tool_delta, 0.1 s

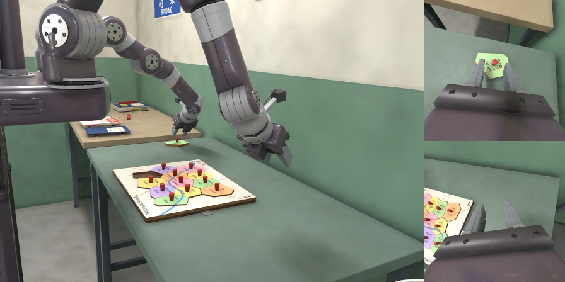R 158 239 800, 47 64 61, 79 0 -61, 42. L -139 366 1571, -34 69 64, 89 0 46, 42. Base. Camera 431, 1 25 97, 100 -2 0

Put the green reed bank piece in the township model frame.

R500500500 L500499500 B500500500
